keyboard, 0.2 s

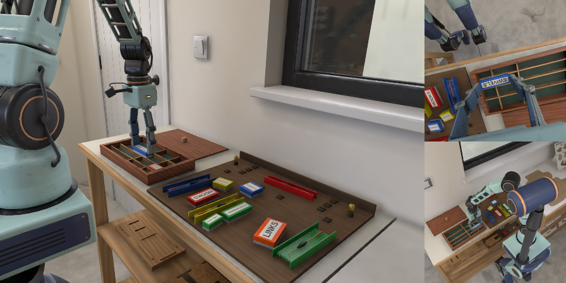R -208 328 892, 1 100 -1, -67 1 74, 78. Base. Camera 433, 0 34 94, 100 -1 0

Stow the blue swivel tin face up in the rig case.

> a21 f8 w12 x10
